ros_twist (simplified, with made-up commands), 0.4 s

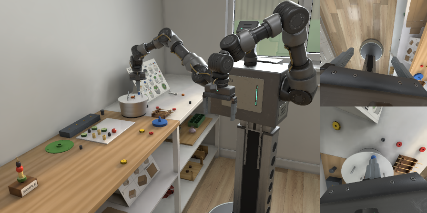R 25 -821 152, 0 0 -100, -68 73 0, 0. L 454 55 300, 0 0 -100, 0 -100 0, 110. Base. Camera 1425 588 743, -71 -62 -34, -64 76 -4

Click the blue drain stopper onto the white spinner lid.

right_twist: {linear: {x: -0.002, y: 0.000, z: -0.023}, angular: {x: 0.00, y: 0.00, z: 0.00}}
right_gripper: {position: 0.000}
left_twist: {linear: {x: 0.000, y: 0.000, z: 0.000}, angular: {x: 0.00, y: 0.00, z: 0.00}}
left_gripper: {position: 0.110}
cmd_vel: {linear: {x: 0.000, y: 0.000}, angular: {z: 0.000}}
